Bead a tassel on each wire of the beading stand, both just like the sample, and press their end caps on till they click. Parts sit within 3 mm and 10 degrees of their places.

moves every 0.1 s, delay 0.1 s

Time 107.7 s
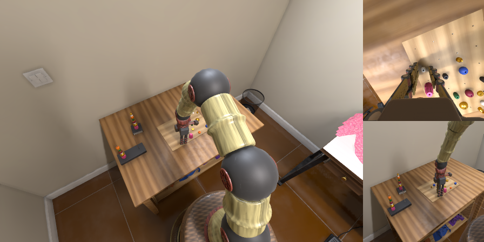C554 R500733387500600500475500597030e517573335

hold
hold
hold
hold
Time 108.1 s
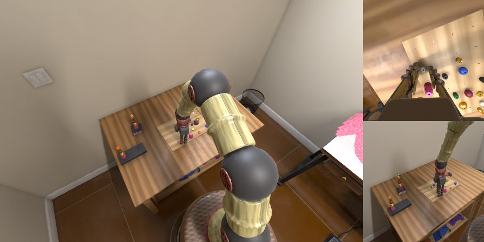C554 R500732387500600500474500596027e517573335

hold
hold
hold
hold
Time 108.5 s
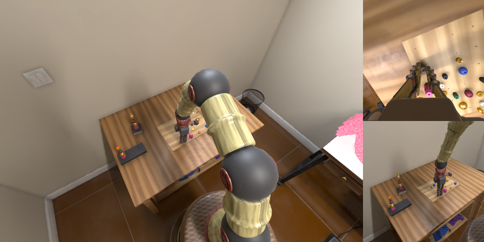C554 R500732387500600500474500596014e517573335

hold
hold
R499491498
R495482497501501500500
R485471494501504500500
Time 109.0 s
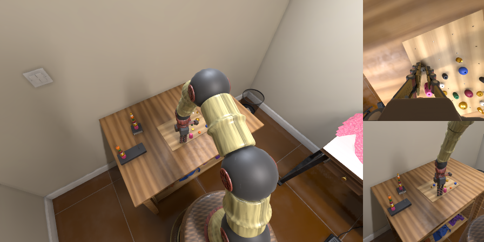C554 R500731387500600500474500597013e517571333

R475465490500507500500
R467462488499511500500
R464463487499515500500
R463465486499517500500
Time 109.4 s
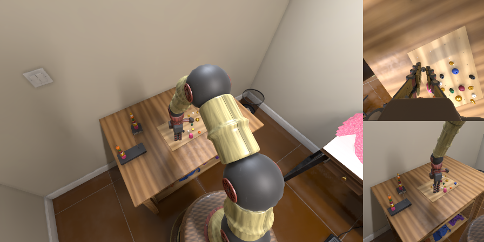C554 R488717384500600501486499599013e512561325

R463467487499518501500
R464470486499519501500
R465471487500519501500
R465473487500519500500
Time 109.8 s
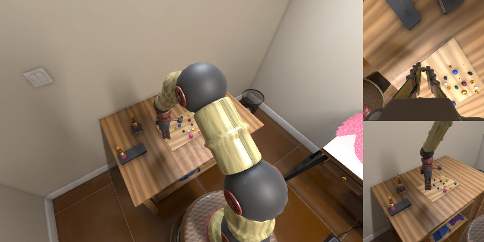C554 R475705379500600500509500600013e509556318

R465475487499518500500
R465477488499518501500
R465478488500518501500
R464479486500519501500
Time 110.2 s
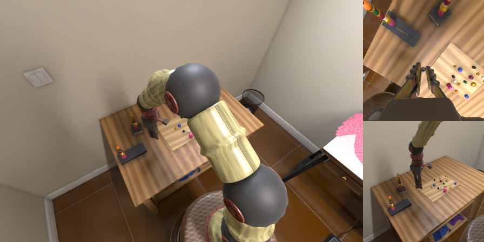C554 R458694373500600500538499592013e503552311

R463479486500519500500
R461481486499518500500
R459484485499518501500
R456486484500518501500
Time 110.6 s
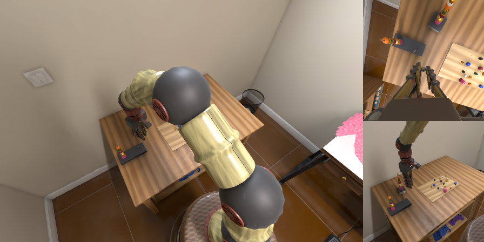C554 R444687369501600500559499581013e498551307

R454489483500518501500
R454494484500516501500
R457500485500514501500
R465505487500510501500
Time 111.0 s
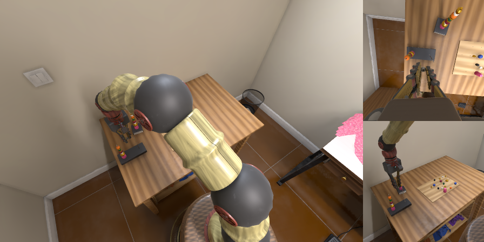C554 R422684362501600500579499561013e487555305

R473507490500506501500
R484506493500503501500
R491504495
R497501498
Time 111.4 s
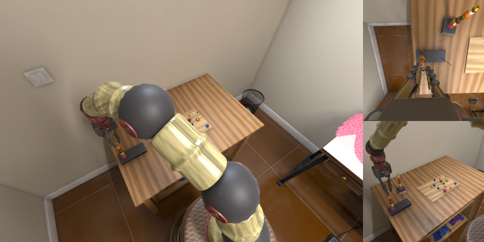C554 R412687358501600500584499555013e483559304

R500501499
hold
hold
hold
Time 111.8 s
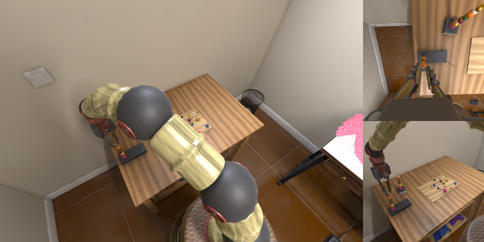C554 R411688358500600500584500554013e482560304

hold
R502500498
R502501498
R502503499
R501503499
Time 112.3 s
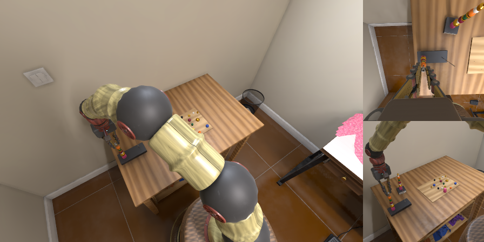C554 R411689358500600500584500554013e481560305

R501504499
R501504499
R502504499
hold
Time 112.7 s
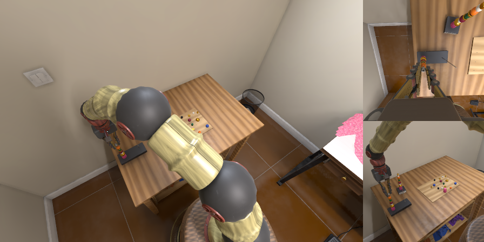C554 R411691357500600500584500554013e481561305

hold
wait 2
R501501499
R501505499
R501506499
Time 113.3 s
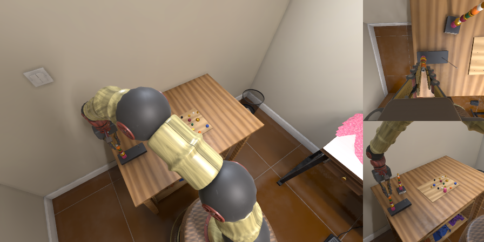C554 R411692357500600501584500554013e481561305

R501504499500500500512
R501501499
hold
hold
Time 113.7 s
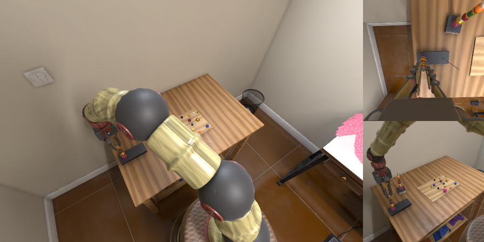C554 R411695357500600500584500554014e480563306

hold
hold
hold
hold
R498491504
